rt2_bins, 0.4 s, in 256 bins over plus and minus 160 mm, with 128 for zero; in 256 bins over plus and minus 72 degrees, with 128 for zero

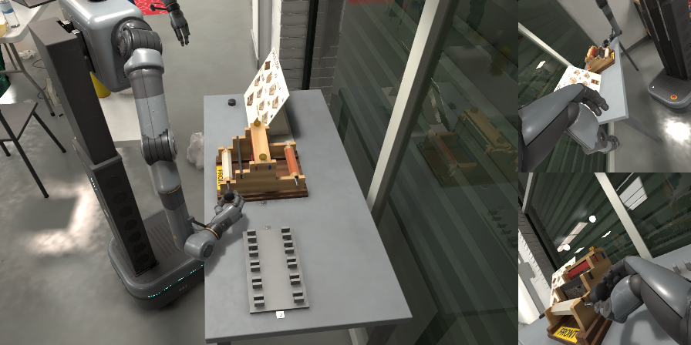R 168 -460 86, 58 79 -21, 80 -49 36, 28, tips 16 25 123, 26 71 125, 6 68 124, -14 43 56. L 516 416 247, 8 -9 -99, 16 98 -7, 52, tips 17 -12 124, 27 -81 125, 6 -81 125, -13 -40 66. Base. Camera -321 -1236 1105, 45 56 -70, 78 -63 0

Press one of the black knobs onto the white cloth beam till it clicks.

0 136 141 120 130 128 127 220 128 123 133 129 130 130 128 131 130 128 128 128 128 128 128 128 128 128 117 128 128 128 128 128 128 128 128 128 128 128 128 128 128 128
